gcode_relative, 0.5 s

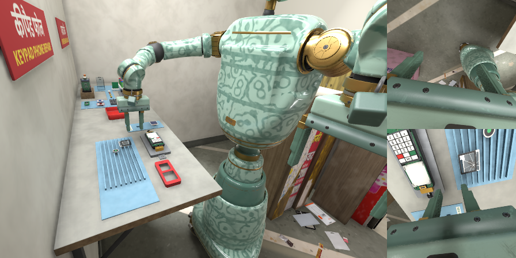R 498 -167 53, 1 0 -100, 100 -5 1, 39. L 342 427 197, 0 0 -100, 0 -100 0, 110. Base. Camera 650 499 373, -49 -76 -43, -86 51 8

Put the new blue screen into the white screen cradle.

T1 G91 G1 X-83.8 Y-79.4 Z-3.8 A0.0 B0.0 C0.0 S44.0
